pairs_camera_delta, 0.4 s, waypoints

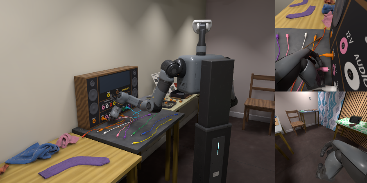R 649 -15 2046, -10 69 72, 99 12 3, 10, tips 18 27 108, 26 65 109, 6 44 75, -13 40 67. L -226 231 1827, -37 66 65, 18 -64 75, 1, tips 16 -33 108, 25 -55 109, 6 -45 63, -14 -43 56. Base. Camera 702, -1 -97 -25

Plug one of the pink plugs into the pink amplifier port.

R: position x=+0 y=+0 z=+0 rotation rx=-0.1 ry=+0.3 rz=+0.1 grip=-1 thumb thumb_x=+0 thumb_y=+0 thumb_z=+0 index index_x=+0 index_y=+1 index_z=+0 middle middle_x=+0 middle_y=+0 middle_z=+1 ring ring_x=+0 ring_y=+0 ring_z=+0 | L: position x=-9 y=-1 z=+5 rotation rx=+0.0 ry=-0.6 rz=-0.1 grip=-1 thumb thumb_x=+3 thumb_y=-9 thumb_z=-4 index index_x=+0 index_y=+8 index_z=-5 middle middle_x=+0 middle_y=+1 middle_z=+0 ring ring_x=+0 ring_y=+0 ring_z=+1 | base forward=+0 left=+0 turn_left=+0.0
